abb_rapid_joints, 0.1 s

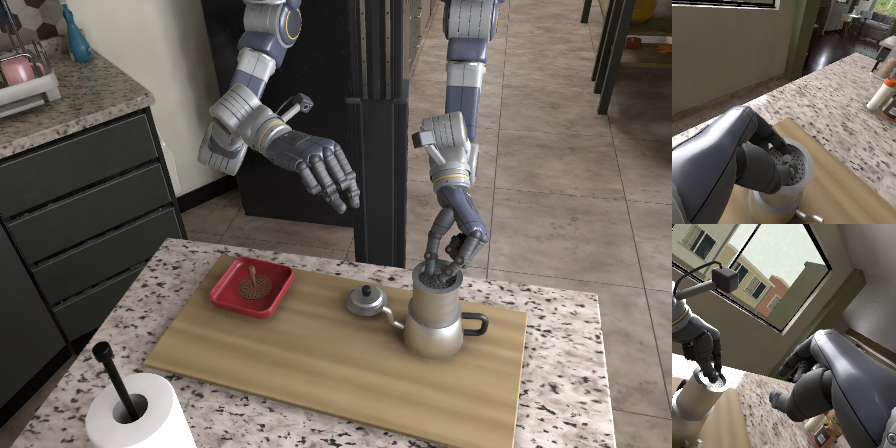R joints 19 53 -36 85 66 -56 -25, 615 6 286, 38 51 -77, 46 62 64, 10, tips 15 29 124, 15 64 125, 6 43 74, -10 40 66, -22 39 59. L joints -7 30 -2 98 -15 -74 75, 632 148 168, 57 -43 -70, -61 -80 0, 2, tips 16 -34 124, 16 -57 125, 7 -45 63, -10 -43 56, -22 -42 51. Torso joints 673. Base. Camera 1300 111 795, -77 -14 -62, -13 99 -6
T_ROB_R: MoveAbsJ [18.9,53.3,-35.6,85.4,66.3,-55.6,-24.7], vmax, fine, tool0;
T_ROB_R: g_MoveTo 9.9;
T_ROB_R: Set_thumb [14.8,29.1,124.1];
T_ROB_R: Set_index [15.4,64.5,125.4];
T_ROB_R: Set_middle [6.3,43.4,74.2];
T_ROB_R: Set_ring [-9.7,40.3,66.1];
T_ROB_R: Set_little [-21.5,39.2,59.3];
T_ROB_L: MoveAbsJ [-7.1,30.0,-2.5,97.6,-15.3,-73.5,75.4], vmax, fine, tool0;
T_ROB_L: g_MoveTo 2.2;
T_ROB_L: Set_thumb [15.9,-33.9,124.0];
T_ROB_L: Set_index [15.9,-57.1,125.4];
T_ROB_L: Set_middle [6.6,-45.0,63.1];
T_ROB_L: Set_ring [-10.2,-43.3,55.7];
T_ROB_L: Set_little [-21.9,-41.7,50.8];
Set_torso [673.1];
Set_base [0.0,0.0,0.0];

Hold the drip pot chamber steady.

T_ROB_R: g_MoveTo 10.2;
T_ROB_R: Set_thumb [14.9,28.8,124.1];
T_ROB_R: Set_index [14.6,64.4,125.2];
T_ROB_R: Set_middle [6.0,44.1,73.9];
T_ROB_R: Set_ring [-9.7,40.1,66.6];
T_ROB_R: Set_little [-21.4,39.3,59.3];
T_ROB_L: MoveAbsJ [-7.1,30.0,-2.5,97.5,-15.3,-73.5,75.5], vmax, fine, tool0;
T_ROB_L: g_MoveTo 5.0;
T_ROB_L: Set_thumb [15.9,-31.3,124.0];
T_ROB_L: Set_index [15.9,-59.7,125.4];
T_ROB_L: Set_middle [6.5,-44.5,63.3];
T_ROB_L: Set_ring [-10.4,-43.6,55.5];
T_ROB_L: Set_little [-21.5,-41.7,50.8];
